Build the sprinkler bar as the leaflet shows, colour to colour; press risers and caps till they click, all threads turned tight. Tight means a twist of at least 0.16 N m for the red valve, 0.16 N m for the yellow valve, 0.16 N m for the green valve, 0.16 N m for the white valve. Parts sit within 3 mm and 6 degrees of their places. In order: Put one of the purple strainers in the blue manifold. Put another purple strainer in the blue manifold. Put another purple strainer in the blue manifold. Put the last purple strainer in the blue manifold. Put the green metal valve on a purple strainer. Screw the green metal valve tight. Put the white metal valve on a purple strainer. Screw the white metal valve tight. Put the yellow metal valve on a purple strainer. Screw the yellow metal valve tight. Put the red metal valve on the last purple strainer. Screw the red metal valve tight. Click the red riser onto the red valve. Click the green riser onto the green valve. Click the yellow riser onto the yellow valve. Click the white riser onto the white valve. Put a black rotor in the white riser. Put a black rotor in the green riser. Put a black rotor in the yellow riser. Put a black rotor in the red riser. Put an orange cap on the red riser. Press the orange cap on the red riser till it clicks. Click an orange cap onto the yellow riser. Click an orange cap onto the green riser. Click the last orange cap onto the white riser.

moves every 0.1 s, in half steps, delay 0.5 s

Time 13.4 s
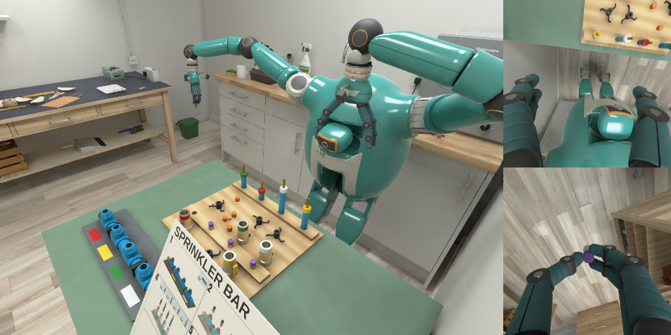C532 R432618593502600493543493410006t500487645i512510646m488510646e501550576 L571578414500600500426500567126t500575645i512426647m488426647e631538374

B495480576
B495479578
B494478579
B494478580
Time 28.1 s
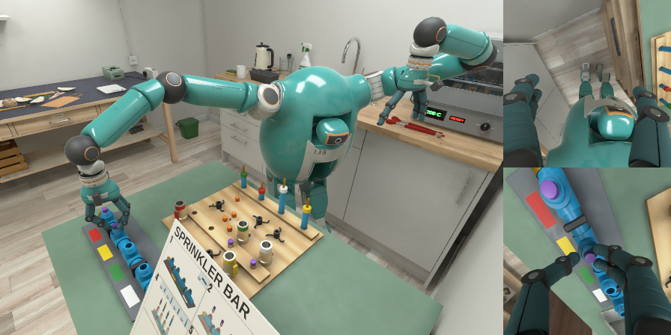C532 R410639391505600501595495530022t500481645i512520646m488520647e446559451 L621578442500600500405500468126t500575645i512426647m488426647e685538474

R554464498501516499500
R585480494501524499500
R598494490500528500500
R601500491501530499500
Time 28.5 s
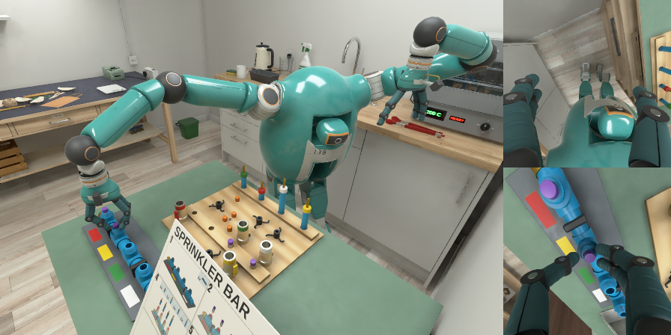C532 R410637391505600501595495530022t500481645i512519647m488520647e446558452 L621578442500600500405500468126t500575645i512426647m488426647e685538474

R598502490500530497500
R598504490500530497500
R600506492501530499500
R598508490501530499500
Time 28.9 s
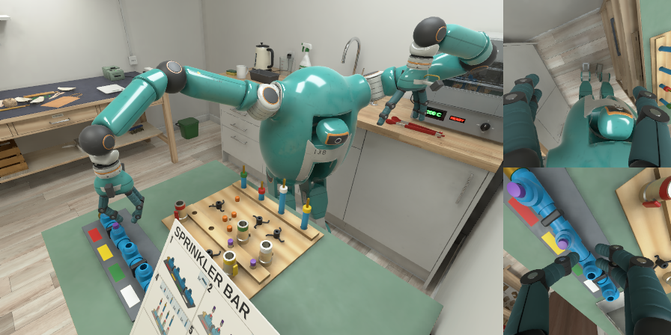C532 R424631390505600501598495517021t500481645i512519647m488519647e446553457 L621578442500600500405500468126t500575645i512426647m488426647e685538474

R598508490499530499500
R600508492499530499500
R600510492500530497500
R596510490500528497500
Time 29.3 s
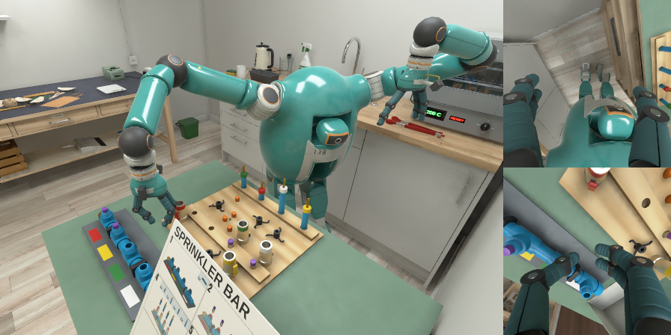C532 R449632388505600500600495491021t500481645i512519647m488519647e447549460 L621578442500600500405500468126t500575645i512426647m488426647e685538474

R588510491501526499500
R577508493500524500500
R560506495499518499500
R540504497499512499500
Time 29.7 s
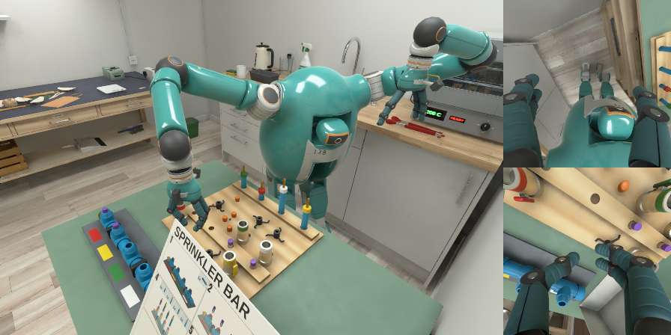C532 R471634387505600498595494470021t500481645i512519647m488519647e447551456 L621578442500600500405500468126t500575645i512426647m488426647e685538474

R517504498
hold
R500500500501500499500
hold
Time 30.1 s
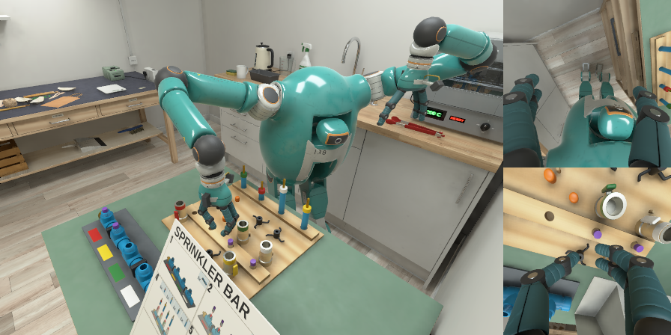C532 R486635385505600497589494455021t500481645i512519647m488519647e448556451 L621578442500600500405500468126t500575645i512426647m488426647e685538474

R500500500
R500506500
R501522504
R504536507
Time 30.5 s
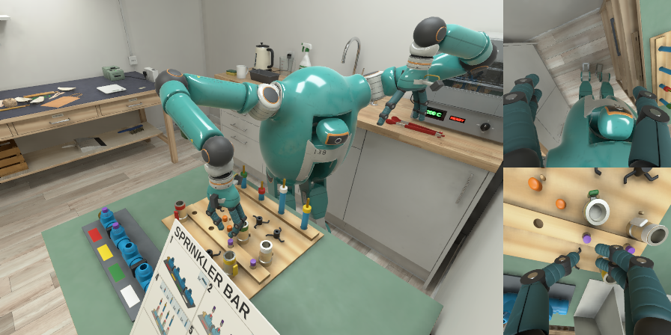C532 R490636385506600496587493452021t500481645i512519647m488519647e448557448 L621578442500600500405500468126t500575645i512426647m488426647e685538474

R507544507
R507544507
R502536506
R501526501499500501500t500504500i500495500m500494500
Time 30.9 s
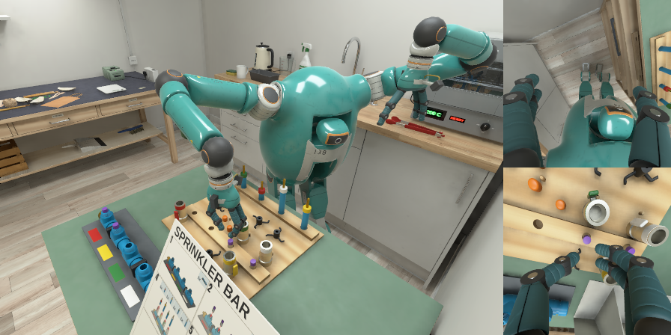C532 R490637385506600497587493452021t500481645i512519647m488519647e448558448 L621578442500600500405500468126t500575645i512426647m488426647e685538474

R500516500
Rt500504500i500495500m500494499
Rt500504500i500495500m500495499
R500500500t500501500i500499500m500498500
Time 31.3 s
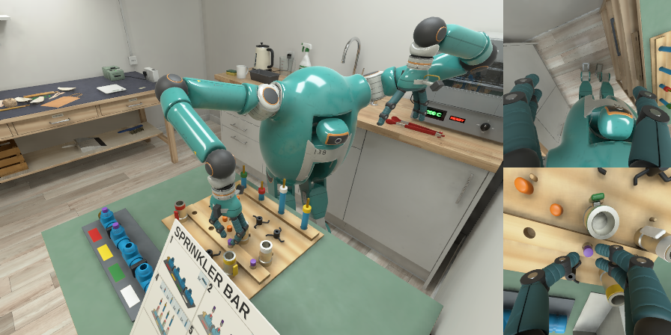C532 R491647387506600497587493452021t500481645i512519647m488519647e448561446 L621578442500600500405500468126t500575645i512426647m488426647e685538474

Rt500504499i500497499m500496499
Rt500507497i500495498m500494498
Rt500508497i500494498m500493498
Ri500494498
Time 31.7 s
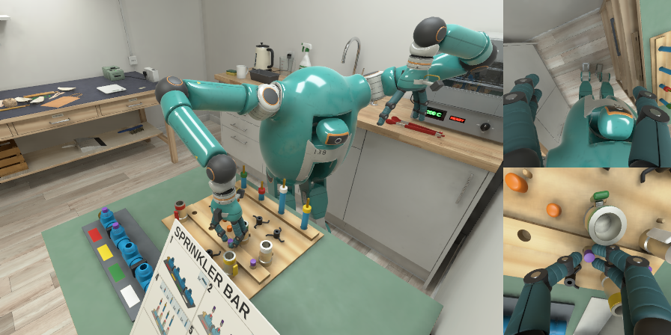C532 R491649387506600497587494452011t500485645i512513647m488513646e448562446 L621578442500600500405500468126t500575645i512426647m488426647e685538474

hold
hold
R495478497
R486456491
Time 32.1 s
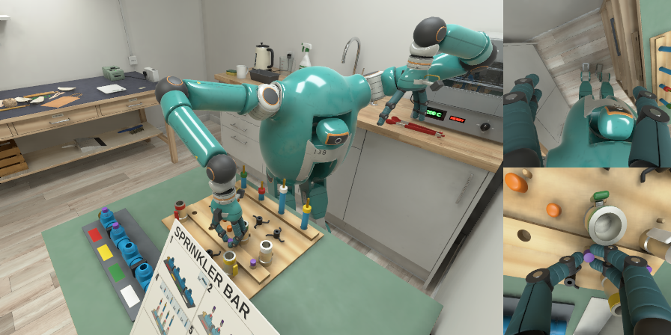C532 R491649387506600497587494452006t500488644i512511646m488510646e448562446 L621578442500600500405500468126t500575645i512426647m488426647e685538474

R460450476
R436458461
R422466451
R420472448500502500500
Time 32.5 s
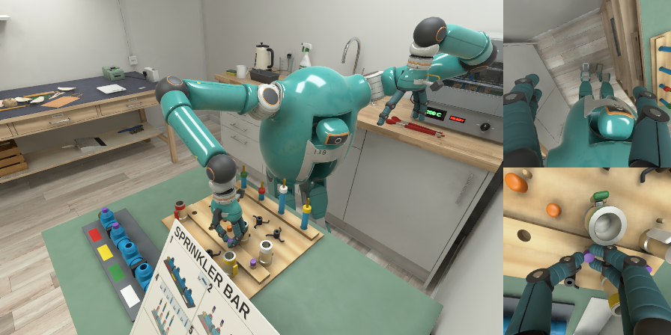C532 R491647387506600497587493452005t500488645i512511646m488510646e448561446 L621578442500600500405500468126t500575645i512426647m488426647e685538474

R420474448
R420476448e510510475
R417478448e513512472
R420476448e514526464
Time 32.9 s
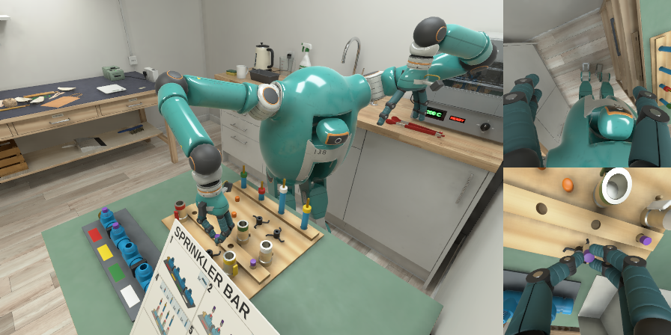C532 R479638379506600497587494452005t500488645i512511646m488510646e448559448 L621578442500600500405500468126t500575645i512426647m488426647e685538474

R424482453e518528463
R432486459
R450488467499502501500
R465490478
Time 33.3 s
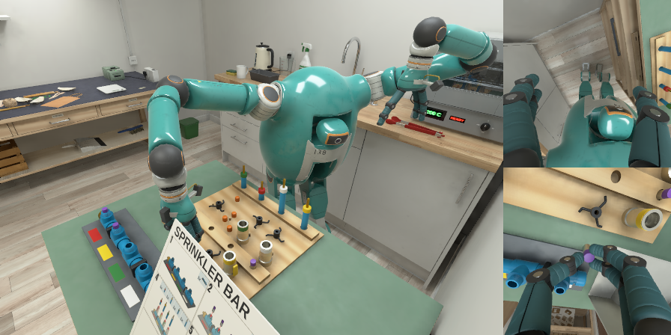C532 R463633368506600497587493451005t500488645i512511646m488510646e449561444 L621578442500600500405500468126t500575645i512426647m488426647e685538474

R479496489
hold
hold
hold
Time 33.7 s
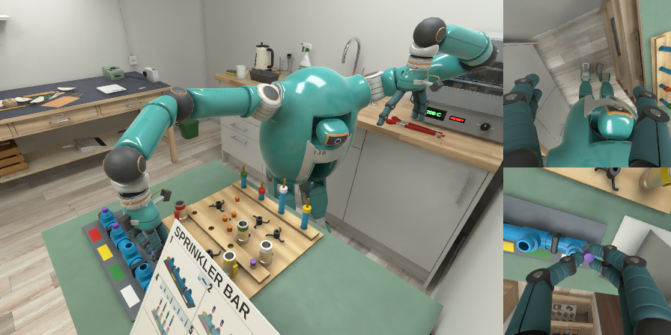C532 R446629358506600497587493451005t500488645i512511646m488510646e455567434 L621578442500600500405500468126t500575645i512426647m488426647e685538474

R490504506
R481508512499500499500
R482512510
R488512505499500499500
R494510502
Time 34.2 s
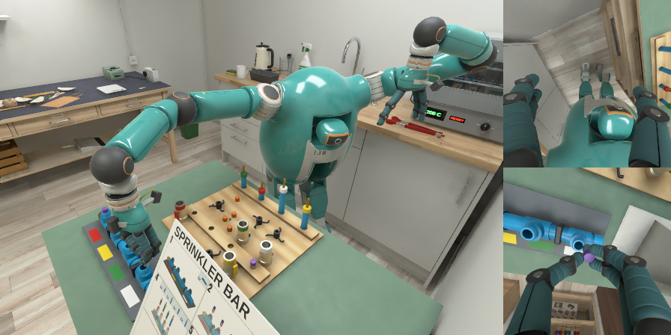C532 R444628356505600496587494450005t500488645i512511646m488510646e456568432 L621578442500600500405500468126t500575645i512426647m488426647e685538474

R500508500
R500510497
R497512497m500494498
R499512499
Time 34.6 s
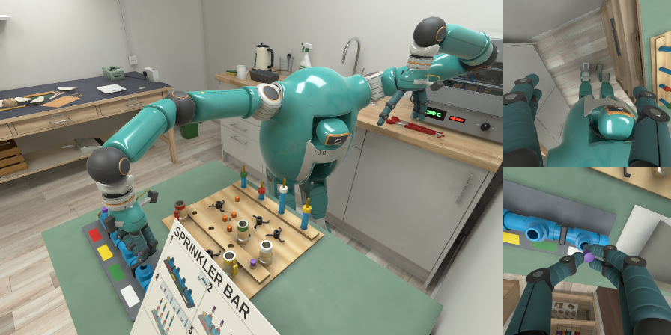C532 R441630358506600496587493451005t500488645i512511646m488510646e455569433 L621578442500600500405500468126t500575645i512426647m488426647e685538474

R501510501
hold
hold
hold
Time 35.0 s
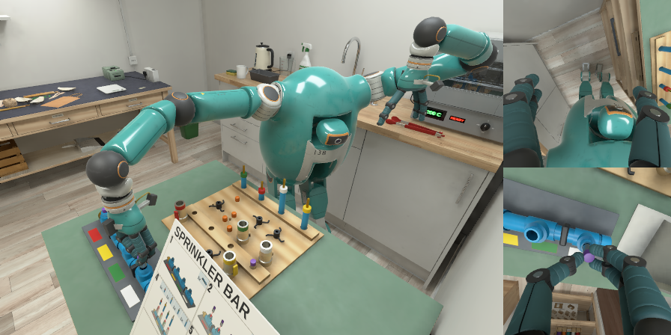C532 R440632358506600496587492450005t500488645i512511646m488510646e455569433 L621578442500600500405500468126t500575645i512426647m488426647e685538474

R500508500
R500514500
R500518500
R500518500
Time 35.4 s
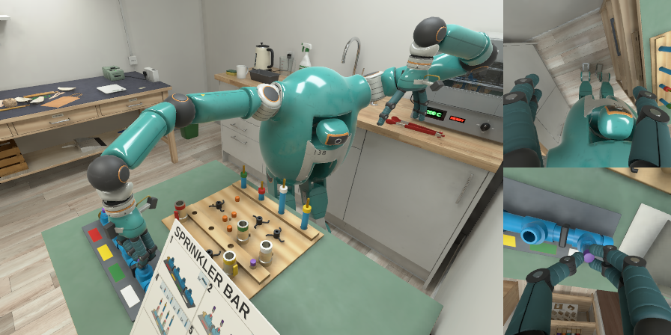C532 R440634358506600496587492450005t500488645i512511646m488510646e455570433 L621578442500600500405500468126t500575645i512426647m488426647e685538474

R500512500
R500506500t500505498i500496499m500495498
R500504500t500502500i500499500m500498500
Rt500499500i500501500m500501500
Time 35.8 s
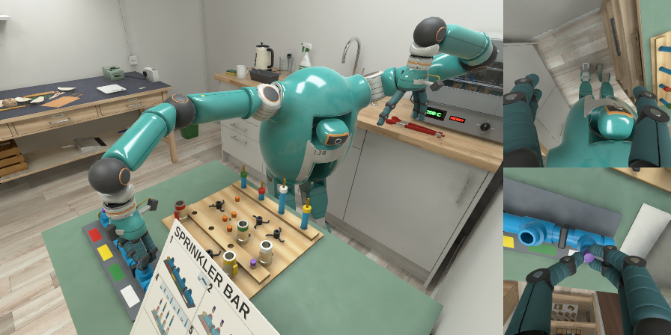C532 R440637358506600496587492450005t500488645i512511646m488510646e455571433 L621578442500600500405500468126t500575645i512426647m488426647e685538474

Rt500498500i500502500m500503500
Rt500497499i500504500m500504500
Rt500496499i500505500m500505500
Rt500495500i500507501m500509501
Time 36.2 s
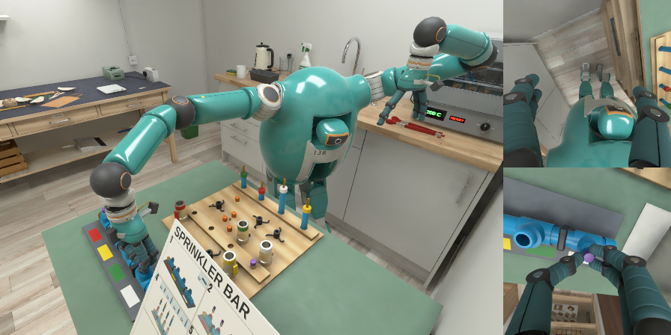C532 R440638358506600495587492450005t500488645i512511646m488509646e455572433 L621578442500600500405500468126t500575645i512426647m488426647e685538474

Rt500497501i500508501m500510501
Rt500498501m500509501
R500498500i500502501m500502501
R503478503i500499500m500499500
